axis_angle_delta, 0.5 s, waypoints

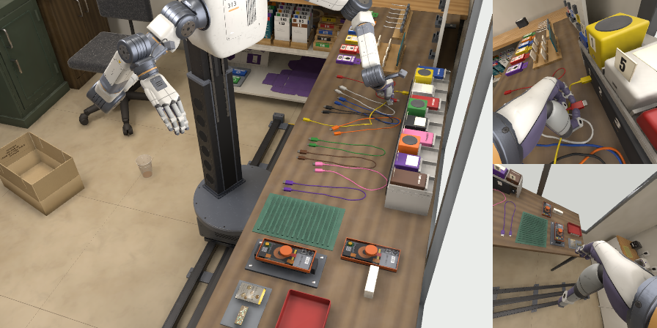R 360 -479 372, 0 0 -100, 100 0 0, 96, tips 15 -12 123, 21 106 124, 4 106 125, -13 107 122, -28 104 102. L 491 444 25, 28 19 -94, 53 -85 -2, 5, tips 18 -33 106, 18 -60 108, 7 -45 64, -10 -43 57, -22 -42 51. Base. Camera 1426 -1067 1237, -59 46 -66, 66 75 -6

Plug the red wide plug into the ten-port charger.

right position: 0.0 0.0 0.0
left position: 1.2 0.7 0.1; rotation: 0.96 0.18 0.21 0.9; gripper: 0.0; thumb: 0.0 -0.4 -0.2; index: 0.1 0.6 -0.3; middle: 0.0 0.0 0.0; ring: 0.0 0.0 0.0; little: 0.1 0.0 0.0
base: 0.0 0.0 0.0
